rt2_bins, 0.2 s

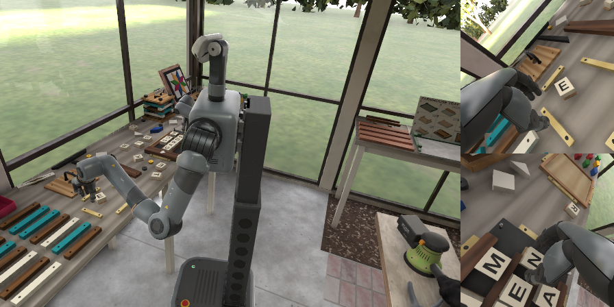R 301 -644 895, 12 28 -95, -26 -92 -30, 44, tips 17 16 123, 26 77 124, 6 77 125, -13 40 65. L 551 120 935, 0 0 -100, -81 59 0, 45, tips 17 -16 124, 26 -77 125, 6 -78 125, -13 -40 67. Base. Camera -53 1026 1744, 3 -86 -51, -99 -8 8

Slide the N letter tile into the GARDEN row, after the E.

0 131 137 128 129 127 128 136 128 128 128 128 128 128 128 128 128 128 128 129 128 128 128 128 128 128 136 128 128 128 128 128 128 128 128 128 128 128 128 128 128 128
